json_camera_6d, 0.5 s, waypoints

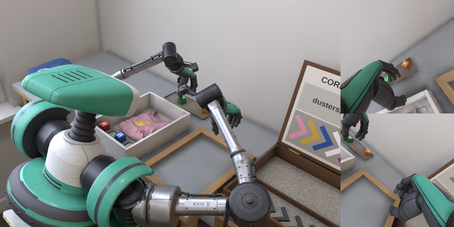R 169 46 1207, 4 79 62, 61 -51 61, 34, tips 15 22 125, 21 71 125, 4 71 125, -13 71 121, -28 74 109. L 63 -75 1441, -7 86 50, -65 34 -68, 47, tips 15 -16 124, 24 -78 125, 7 -78 125, -10 -40 66, -22 -39 60. Base. Camera 873, 2 -83 -56
{"right": {"position": [0.169, 0.046, 1.207], "rotation": [-0.792, -0.352, 0.499, 0.609, -0.508, 0.609], "gripper": 0.034, "thumb": [0.015, 0.022, 0.125], "index": [0.021, 0.071, 0.125], "middle": [0.004, 0.071, 0.125], "ring": [-0.013, 0.071, 0.121], "little": [-0.028, 0.074, 0.109]}, "left": {"position": [0.063, -0.075, 1.441], "rotation": [0.759, 0.374, -0.534, -0.647, 0.338, -0.683], "gripper": 0.047, "thumb": [0.015, -0.016, 0.124], "index": [0.024, -0.078, 0.125], "middle": [0.007, -0.078, 0.125], "ring": [-0.010, -0.040, 0.066], "little": [-0.022, -0.039, 0.060]}, "base": [0.000, 0.000, 0.000]}

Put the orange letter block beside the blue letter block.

{"right": {"position": [0.169, 0.045, 1.207], "rotation": [-0.792, -0.352, 0.498, 0.609, -0.508, 0.609], "gripper": 0.033, "thumb": [0.015, 0.023, 0.125], "index": [0.021, 0.071, 0.125], "middle": [0.004, 0.072, 0.126], "ring": [-0.012, 0.072, 0.122], "little": [-0.028, 0.074, 0.109]}, "left": {"position": [0.124, -0.075, 1.493], "rotation": [0.941, 0.202, -0.270, -0.334, 0.429, -0.839], "gripper": 0.047, "thumb": [0.015, -0.016, 0.124], "index": [0.024, -0.078, 0.125], "middle": [0.007, -0.078, 0.125], "ring": [-0.010, -0.040, 0.065], "little": [-0.021, -0.039, 0.060]}, "base": [0.000, 0.000, 0.000]}
